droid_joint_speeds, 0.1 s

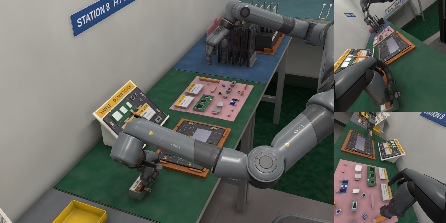R joints 18 66 -3 114 85 -77 -16, 546 -308 146, 0 0 -100, 68 74 0, 39, tips 17 8 124, 27 84 125, 6 44 75, -13 40 67. L joints 36 55 -15 71 95 -96 -78, 580 384 43, 0 -1 -100, -4 100 -1, 0, tips 16 -34 109, 25 -55 110, 6 -45 64, -14 -43 57. Torso joints 587. Base. Camera 184 1219 869, 31 -79 -53, -94 -34 -5

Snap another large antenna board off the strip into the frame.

[-0.01, 0.00, 0.01, 0.01, 0.00, 0.00, 0.00, 0.59, 0.000, 0.000, 0.000, 0.000, 0.000, 0.000, 0.000, 0.000, 0.000, 0.000, 0.000, 0.000, -0.07, 0.00, 0.04, 0.36, 0.02, 0.04, 0.30, 1.00, -0.010, 0.030, 0.020, 0.000, -0.030, 0.020, 0.000, 0.000, 0.000, 0.000, 0.000, 0.000, 0.000, 0.000, 0.000, 0.00]
